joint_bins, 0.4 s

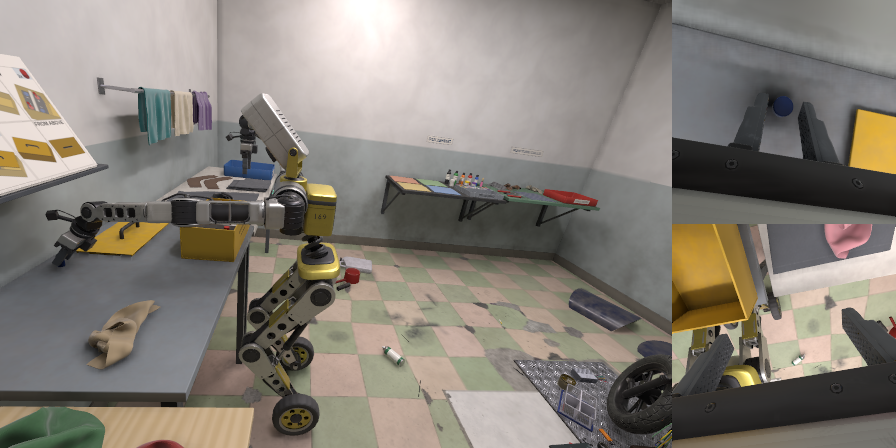R joints 169 76 -126 123 -51 115 -130, 254 -320 1081, 0 0 -100, 0 -100 0, 110. L joints 89 11 -110 29 -85 46 21, 745 187 846, 58 -3 -81, -4 -100 1, 32. Torso joints 317. Base. Camera 70 1156 1400, -17 -92 -35, -98 13 13

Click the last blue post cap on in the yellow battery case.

128 128 128 128 128 128 128 255 121 118 133 106 133 127 113 74 128 128 128 128
